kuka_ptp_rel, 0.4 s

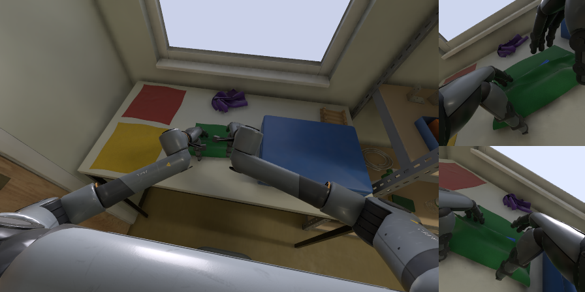R joints 35 26 -67 94 6 -61 82, 556 47 862, 4 21 -98, 100 5 5, 96, tips 16 -11 122, 29 104 124, 6 105 125, -18 105 121. L joints 9 42 -44 103 7 -47 65, 544 163 819, 6 -20 -98, -100 -5 -5, 96, tips 17 11 122, 29 -104 124, 6 -105 124, -18 -105 121. Torso joints 734. Base. Head 10 56. Camera 120 12 1477, 55 10 -83, 17 -99 0

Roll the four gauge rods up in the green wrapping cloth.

L: PTP_REL {A1 -0.20, A2 -0.06, A3 -0.01, A4 0.04, A5 -0.22, A6 0.05, A7 0.06}
L: GRIP(92.8)
L: SET_thumb({thumb_x -0.1, thumb_y -4.1, thumb_z 1.8})
L: SET_index({index_x -0.9, index_y 8.2, index_z 1.0})
L: SET_middle({middle_x 0.0, middle_y 7.1, middle_z 1.0})
L: SET_ring({ring_x 1.1, ring_y 5.8, ring_z 0.1})
